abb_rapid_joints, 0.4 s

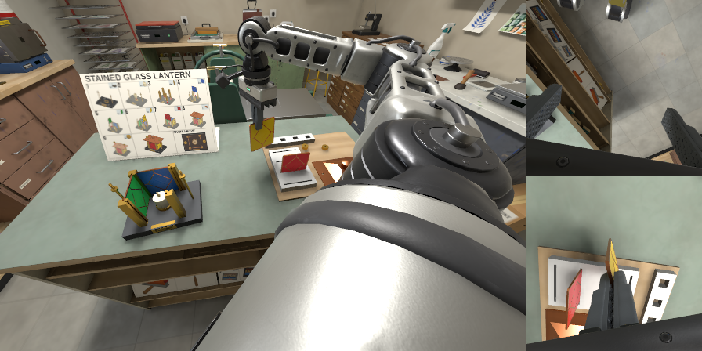R joints 97 82 -88 103 -87 98 -49, 384 -429 185, 0 0 -100, 94 -33 0, 2. L joints 135 49 -94 135 -48 91 -95, 237 148 300, 0 0 -100, 0 100 0, 110. Torso joints 468. Base. Head -53 47. Camera 88 -64 461, 41 -55 -73, -80 -60 0
T_ROB_R: MoveAbsJ [97.3,81.7,-88.4,103.0,-87.1,98.4,-49.1], vmax, fine, tool0;
T_ROB_R: g_MoveTo 2.3;
T_ROB_L: MoveAbsJ [135.4,49.1,-93.9,135.0,-47.5,90.9,-94.6], vmax, fine, tool0;
T_ROB_L: g_MoveTo 110.0;
Set_torso [468.3];
Set_base [0.0,0.0,0.0];
Set_head [-52.9,46.7];

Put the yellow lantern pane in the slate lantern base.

T_ROB_R: MoveAbsJ [99.2,68.7,-84.6,105.3,-83.0,102.9,-58.9], vmax, fine, tool0;
T_ROB_R: g_MoveTo 0.3;
T_ROB_L: MoveAbsJ [135.4,49.2,-93.9,135.1,-47.6,90.9,-94.7], vmax, fine, tool0;
Set_head [-52.8,46.7];
